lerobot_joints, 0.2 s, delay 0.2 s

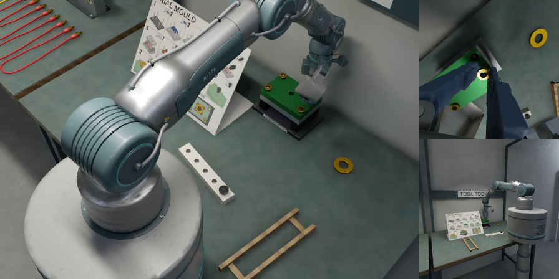R joints -3 76 57 -5 51 -123, 719 21 129, -7 -7 -99, -78 -62 10, 22. Torso joints 438. Base. Camera -178 -449 1156, 43 44 -79, 71 -70 0
{"j1.pos": -3.0, "j2.pos": 75.7, "j3.pos": 57.4, "j4.pos": -4.6, "j5.pos": 51.2, "j6.pos": -122.6, "grip.pos": 25, "t1.pos": 438.3, "forward.pos": 0.0, "left.pos": 0.0, "turn_left.pos": 0.0}

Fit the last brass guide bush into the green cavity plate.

{"j1.pos": -2.7, "j2.pos": 77.6, "j3.pos": 52.7, "j4.pos": -2.5, "j5.pos": 55.1, "j6.pos": -107.2, "grip.pos": 16, "t1.pos": 438.3, "forward.pos": 0.0, "left.pos": 0.0, "turn_left.pos": 0.0}
